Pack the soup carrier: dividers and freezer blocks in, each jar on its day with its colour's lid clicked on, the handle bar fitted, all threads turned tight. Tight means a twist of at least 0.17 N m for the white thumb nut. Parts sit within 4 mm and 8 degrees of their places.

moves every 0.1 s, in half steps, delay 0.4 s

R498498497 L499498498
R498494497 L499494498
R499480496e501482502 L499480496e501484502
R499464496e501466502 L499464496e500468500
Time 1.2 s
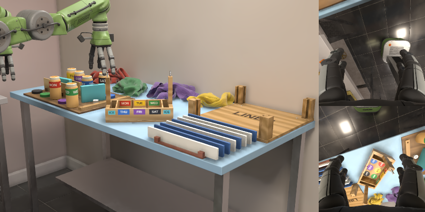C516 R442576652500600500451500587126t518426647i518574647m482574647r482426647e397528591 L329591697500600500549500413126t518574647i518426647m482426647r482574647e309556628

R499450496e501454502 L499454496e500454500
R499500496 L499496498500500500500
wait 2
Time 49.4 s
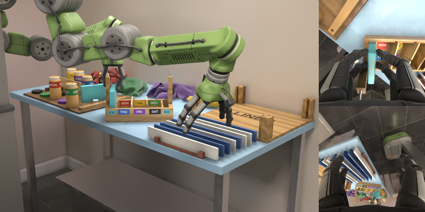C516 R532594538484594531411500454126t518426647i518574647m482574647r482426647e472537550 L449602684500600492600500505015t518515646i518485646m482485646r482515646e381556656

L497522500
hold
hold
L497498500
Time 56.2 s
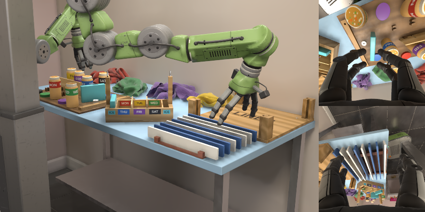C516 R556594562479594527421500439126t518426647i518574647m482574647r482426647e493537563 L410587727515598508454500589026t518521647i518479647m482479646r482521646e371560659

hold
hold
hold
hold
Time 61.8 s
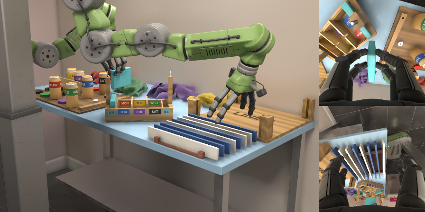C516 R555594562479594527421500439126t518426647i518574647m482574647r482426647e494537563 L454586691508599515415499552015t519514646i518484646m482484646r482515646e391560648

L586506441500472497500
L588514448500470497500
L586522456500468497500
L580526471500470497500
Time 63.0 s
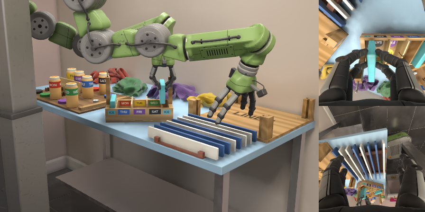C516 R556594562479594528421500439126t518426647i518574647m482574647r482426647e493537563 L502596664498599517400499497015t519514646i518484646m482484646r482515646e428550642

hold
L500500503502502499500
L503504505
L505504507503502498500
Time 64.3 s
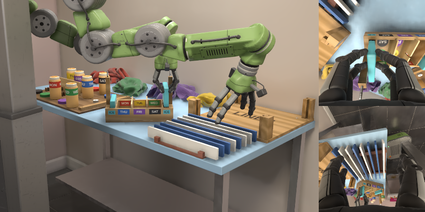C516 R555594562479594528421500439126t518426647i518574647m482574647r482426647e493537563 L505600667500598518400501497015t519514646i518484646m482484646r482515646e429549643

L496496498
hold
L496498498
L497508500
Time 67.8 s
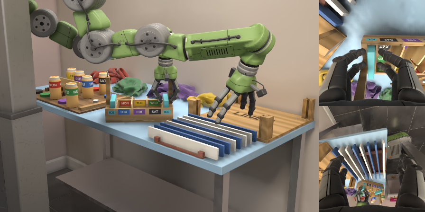C516 R555594562479594528421500439126t518426647i518574647m482574647r482426647e493537563 L505607666501598519400501498028t519522647i518478647m482478646r482522646e428551642

L427488515
L417488539497500502500
L415490560494502502500
L420490574
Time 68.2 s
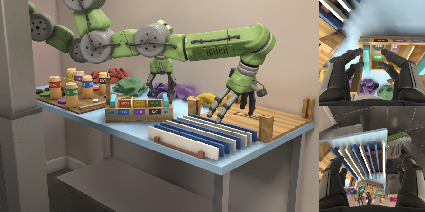C516 R555594562479594528421500439126t518426647i518574647m482574647r482426647e493537563 L498601662501598518400501498046t519531647i518469647m482469646r482531646e421558641

L423490582497500502500
L426492582497500502500
L427492584497500502500
L428490585497500502500
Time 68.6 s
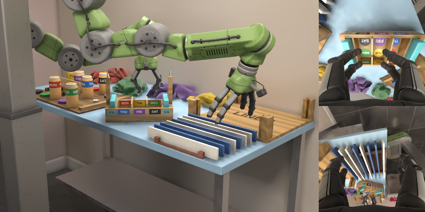C516 R555594562479594528421500439126t518426647i518574647m482574647r482426647e493537563 L483599669501599515400501499048t519532647i518468647m482468646r482532646e411564644

L430492584497500502500
L429492583497500502500
L429492583497500500500
L430492584497500500500
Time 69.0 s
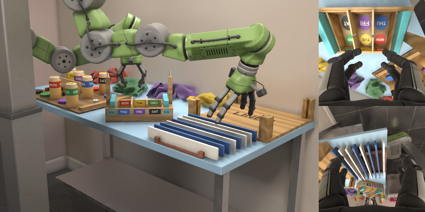C516 R555594562479594528421500439126t518426647i518574647m482574647r482426647e494537563 L466597689501599512400501499048t519532647i518468647m482468646r482532646e400566653

L430492584
L429492583498502501500
L429492583498502501500
L430494584498500501500
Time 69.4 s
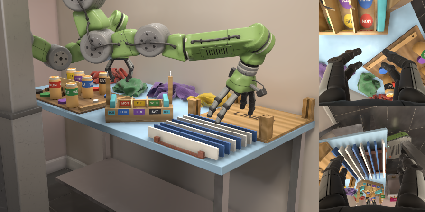C516 R555594562479594528421500439126t518426647i518574647m482574647r482426647e494537563 L452596705501600509400501499048t519532647i518468647m482468646r482532646e395565658

L430494584498500501500
L431494583497500500500
L430496581497500500500
L429498583498500501500
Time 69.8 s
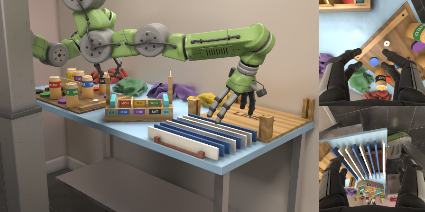C516 R555594562479594528421500439126t518426647i518574647m482574647r482426647e494537563 L438594724501600507400501500048t519532647i518468647m482468646r482532646e390563666

L430498584498500501500
L430498584
L430500584500502500500
L431502583497502500500
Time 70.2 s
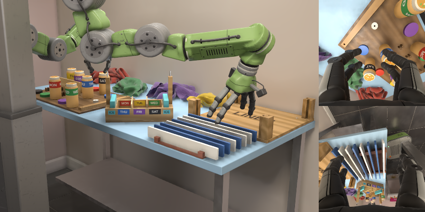C516 R555594562479594528421500439126t518426647i518574647m482574647r482426647e494537563 L421594744501600504400501500048t519532647i518468647m482468646r482532646e385558680

L435504578
L440504572500500500500
L452504556
L466502539
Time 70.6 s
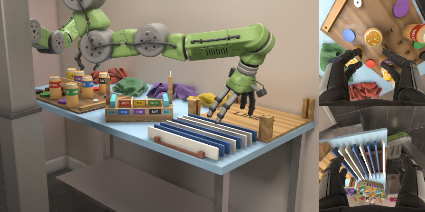C516 R555594562479594528421500439126t518426647i518574647m482574647r482426647e494537563 L406594763500600501400500501048t519532647i518468647m482468646r482532646e380551694

L479502522500500500500
hold
hold
hold
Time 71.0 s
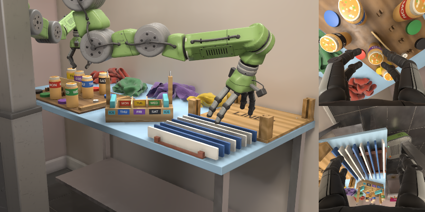C516 R555594562479594528421500439126t518426647i518574647m482574647r482426647e494537563 L396595776500600500400500502048t519532647i518468647m482468646r482532646e377544702

hold
hold
hold
L499500498
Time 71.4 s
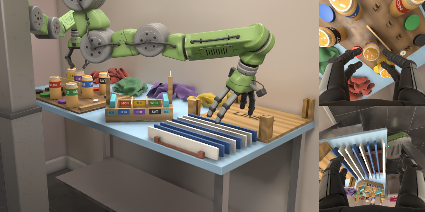C516 R555594562479594528421500439126t518426647i518574647m482574647r482426647e494537563 L393596779500600499400500502048t519532647i518468647m482468646r482532646e376541704

Le502476496
Le502476496
L498500497
hold
hold
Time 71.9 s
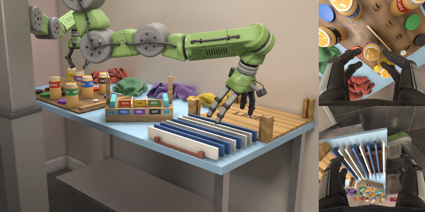C516 R555594562479594528421500439126t518426647i518574647m482574647r482426647e494537563 L393596779500600500400500502048t519532647i518468647m482468646r482532646e376540704

L497508500
L496518498
L496526498
L497530500
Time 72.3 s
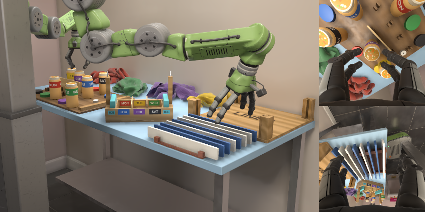C516 R555594562479594528421500439126t518426647i518574647m482574647r482426647e494537563 L393596779500600500400500502048t519532647i518468647m482468646r482532646e376540704

L497528500
L498520497
L498510497
hold
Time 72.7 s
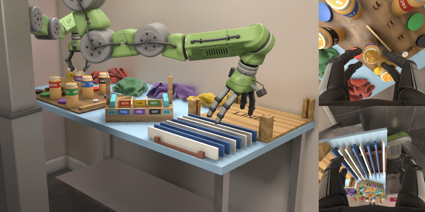C516 R555594562479594528421500439126t518426647i518574647m482574647r482426647e494537563 L393600779500600499400500502048t519532647i518468647m482468646r482532646e376541704

hold
Lt500497500i500503500m500502500r500498500
Lt500495500i500505500m500505500r500495500
Li500505500
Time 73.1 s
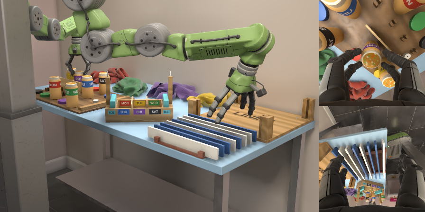C516 R555594562479594528421500439126t518426647i518574647m482574647r482426647e494537563 L393604779500600500400500502048t519532647i518468647m482468646r482532646e376542704

Lt500495500i500505500m500505500r500495500
Lt500495500i500505500m500505500r500496500
Lt500495500i500505500r500496500
Lt500495500i500505500m500504500r500496500
Lt499500500i500501500m500499500r500496500
Lt500495498i500509497m500508498r500492498
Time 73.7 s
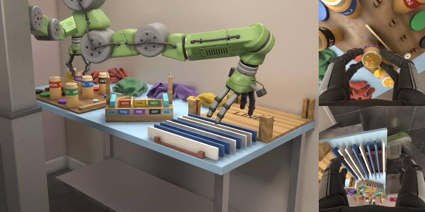C516 R555594562479594528421500439126t518426647i518574647m482574647r482426647e494537563 L393604779500600500400500502036t519526647i518473647m482473646r482527646e376542704

Lt500483493i500525490m500524491r500477491
Lt500473488i500539481m500538482r500463482
Lt500472486i500542477m500542478r500459478
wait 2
L496488498
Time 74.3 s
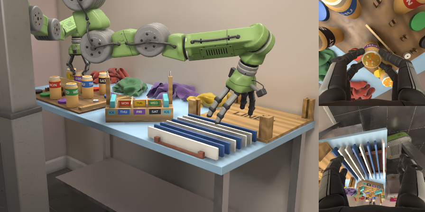C516 R555594562479594528421500439126t518426647i518574647m482574647r482426647e494537563 L393604779500600500400500502030t519522646i518476647m482475647r482525647e376542704

L499474498t498473487
L507462495
L516460488
L529468482
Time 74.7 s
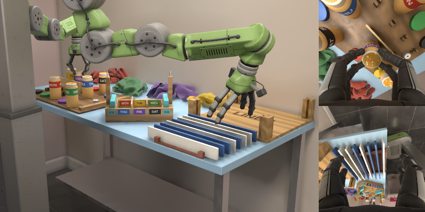C516 R555594562479594528421500439126t518426647i518574647m482574647r482426647e494537563 L393604779500600499400500502029t520520645i518476647m482475647r482525647e376542704

L540478474
L544492469
L542506466
L531512471
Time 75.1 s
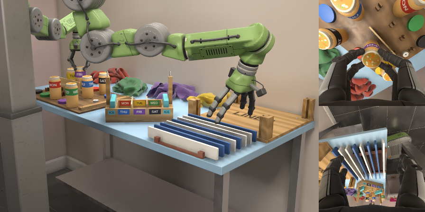C516 R555594562479594527421500439126t518426647i518574647m482574647r482426647e494537563 L396597778500600500400500502029t520520645i518476647m482475647r482525647e377542703

L518514477
L506508488
hold
L496496498
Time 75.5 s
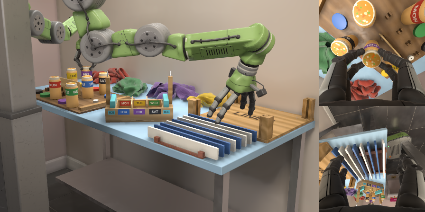C516 R555594562479594528421500439126t518426647i518574647m482574647r482426647e494537563 L406598771500600500400500502029t520520645i518476647m482475647r482525647e381546698

hold
hold
L497510500
L497522500
L496524498
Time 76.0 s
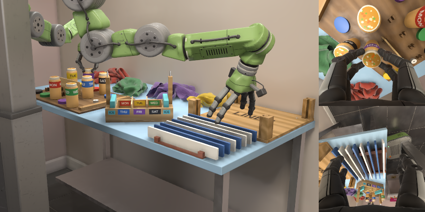C516 R555594562479594528421500439126t518426647i518574647m482574647r482426647e494537563 L407599769500600500400500502029t520520645i518476647m482475647r482525647e382548697

L498518497
L499510498
hold
hold
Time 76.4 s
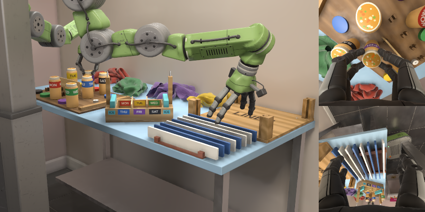C516 R555594562479594528421500439126t518426647i518574647m482574647r482426647e494537563 L407603769500600499400500502029t520520645i518476647m482475647r482525647e382549697

hold
L496502498i500541478m500541479
Lt499481492i500532485m500532486r500468486
Lt499496499i500513496m500513496r500488496
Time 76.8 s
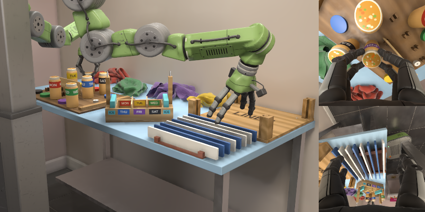C516 R555594562479594528421500439126t518426647i518574647m482574647r482426647e494537563 L407604769500600500400500502029t520520645i518476647m482475647r482525647e382549697

L497502500t499507501i500497500m500498500r500502500
Lt499509501i500495500m500496500r500504500
Lt498509501i500494500m500495500r500505500
Lr500505500
Lt499501500i500499500m500498500r500502500
Lt500499500
Lr500499500
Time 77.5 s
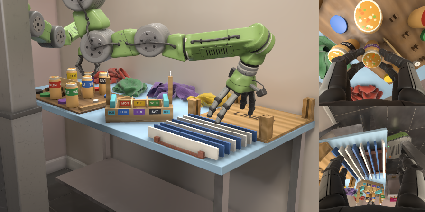C516 R555594562479594528421500439126t518426647i518574647m482574647r482426647e494537563 L407604769500600500400500502035t519525646i518475647m482475646r482526647e382549697

hold
hold
L497486500
L496470498500498500500
L492462499502494499500
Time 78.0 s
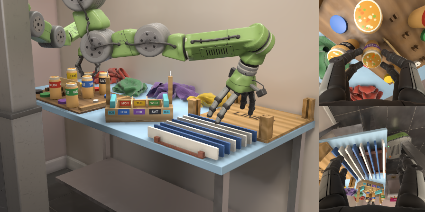C516 R555594562479594528421500439126t518426647i518574647m482574647r482426647e494537563 L407604769500600500400500502042t518529647i518471647m482471647r482529647e382549697

L482462498500490500500t500497500i500503500m500503500r500497500
L467468499500482500500t500491500i500509500m500508500r500492500
L454478498500472500500t500488500i500512500m500512500r500488500
L447492498499468498500t500496499i500506499m500506499r500494499
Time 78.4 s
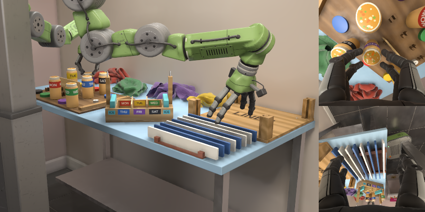C516 R555594562479594528421500439126t518426647i518574647m482574647r482426647e494537563 L407600769500600500400500500042t518529647i518471647m482471647r482529647e381549697

L446502499499466498500t500485495i500522492m500522492r500478492
L450512499500464500500t500497500i500503500m500503500r500497500
L457516498498464501500t500492497i500512496m500511496r500489496
L466520500498464501500t500484493i500522489m500522490r500478490
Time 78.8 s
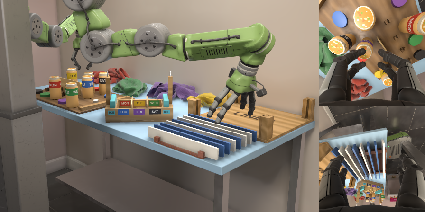C516 R555594562479594528421500439126t518426647i518574647m482574647r482426647e494537563 L398595769501600500402501481023t518519647i518481647m482480647r482520647e377549696

L470522502500464500500t500503501i500495502m500495502r500505502
L477526502502464499500t500508504m500490505
L484526502500466500500
L491526504500468500500
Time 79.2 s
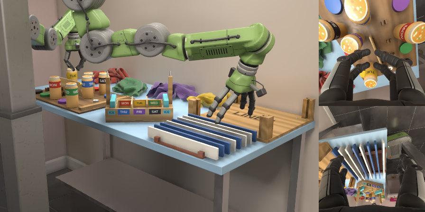C516 R555594562479594528421500439126t518426647i518574647m482574647r482426647e494537563 L389598769501600500410500456000t518509643i518495642m482494642r482506642e373552696

L495524506500470500500r500502501
L497514502501482502500
hold
hold
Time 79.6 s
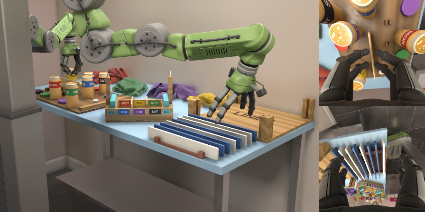C516 R555594562479594528421500439126t518426647i518574647m482574647r482426647e494537563 L386604770501600500425501434015t518516647i518485646m482484647r482516646e371555695

hold
L497510500
L497520500
L496528498
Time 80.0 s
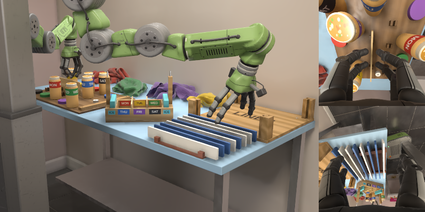C516 R555594562479594528421500439126t518426647i518574647m482574647r482426647e494537563 L386606771500600500431500428016t518517647i518484646m482484647r482517647e371555695

L499532498
L499530498
L499520498
L497510500
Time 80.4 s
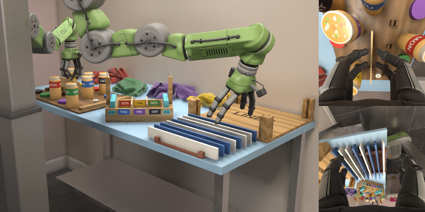C516 R555594562479594528421500439126t518426647i518574647m482574647r482426647e494537563 L386610771500600500430500428016t518517647i518484646m482484647r482517647e371556695

L497502500
hold
Lt500497500i500502500m500503500r500497500
Lt500495500i500504500m500505500r500495500
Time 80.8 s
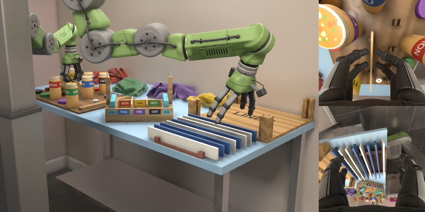C516 R555594562479594528421500439126t518426647i518574647m482574647r482426647e494537563 L386615771500600500430500428016t518517647i518484646m482484647r482517647e371557695

Lt500495500m500505500r500495500
Lt500495500i500504500m500506500r500495500
Lt500495500i500504500m500506500r500495500
Lt500495500i500504500m500506500r500495500
Lt500495500i500504500m500503500r500495500
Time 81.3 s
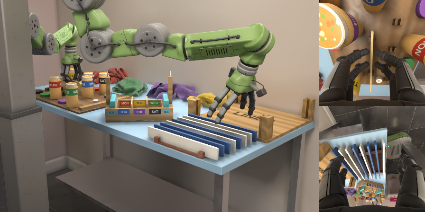C516 R555594562479594528421500439126t518426647i518574647m482574647r482426647e494537563 L386615771500600501430500428009t518512647i518487646m482488647r482513647e371557695

Lt500499499i500501500m500503499r500498499
L498500497499500498500t500493496i500510495m500513494r500489495
Lt500486493i500520490m500522488r500480489
L497500500t500481490i500525486m500528484r500474485
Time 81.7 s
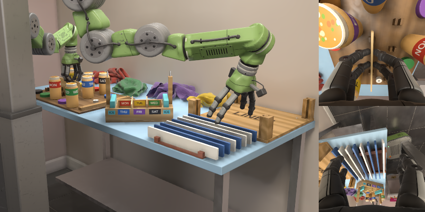C516 R555594562479594528421500439126t518426647i518574647m482574647r482426647e494537563 L386615771500600501430500428003t518509647i518490647m482491648r482509647e371557695

hold
hold
hold
L499482498
